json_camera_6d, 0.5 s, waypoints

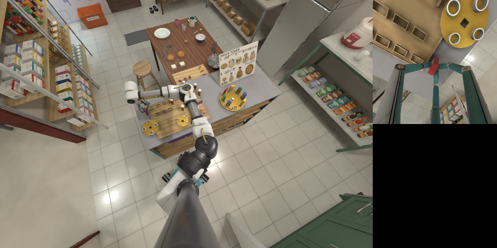R -365 -125 1090, 0 37 93, -90 40 -16, 12, tips 0 -16 199, 7 8 197, -7 8 197. Base. Head -50 68. Camera 1042, 0 -37 -93
{"arm": {"position": [-0.365, -0.125, 1.090], "rotation": [0.431, 0.837, -0.337, -0.902, 0.401, -0.159], "gripper": 0.012, "thumb": [0.000, -0.016, 0.199], "index": [0.007, 0.008, 0.197], "middle": [-0.007, 0.008, 0.197]}, "base": [0.000, 0.000, 0.000], "head": [-0.865, 1.186]}

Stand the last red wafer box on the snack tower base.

{"arm": {"position": [-0.342, -0.164, 0.999], "rotation": [0.382, 0.858, -0.344, -0.924, 0.354, -0.142], "gripper": 0.000, "thumb": [0.000, -0.005, 0.196], "index": [0.002, 0.001, 0.194], "middle": [-0.002, 0.000, 0.194]}, "base": [0.000, 0.000, 0.000], "head": [-0.864, 1.186]}
